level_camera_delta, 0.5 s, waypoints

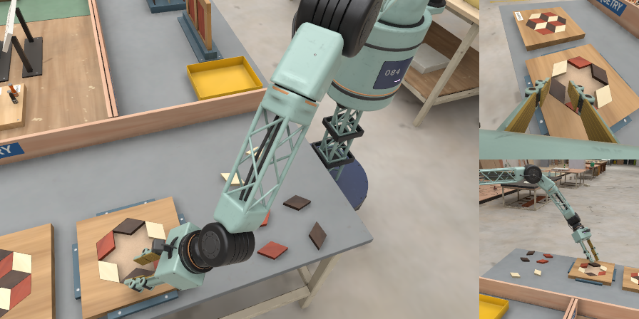R -222 861 341, -67 74 11, 18 1 98, 51. Base. Camera 928, 4 76 65, 100 -5 0

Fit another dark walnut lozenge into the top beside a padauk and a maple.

R691487556500453500519 B500500500
